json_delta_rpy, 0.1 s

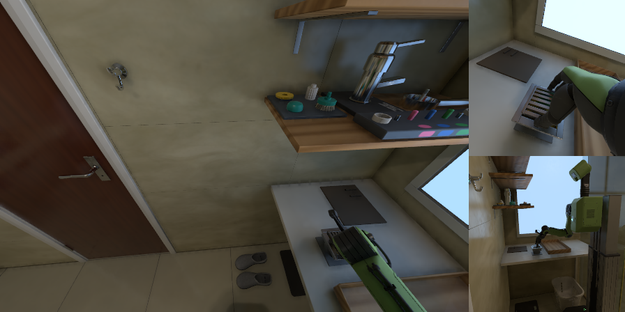R 383 -394 90, 32 0 -95, 7 -100 2, 48, tips 16 3 125, 15 89 126, 6 45 63, -10 43 56. Base. Camera 136 0 680, 78 1 -63, 1 -100 0

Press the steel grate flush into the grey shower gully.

{"arm": {"position": {"x": 0.3, "y": 0.1, "z": -0.1}, "rotation": {"roll": 0.0, "pitch": 0.1, "yaw": 0.3}, "grip": 0.34}}
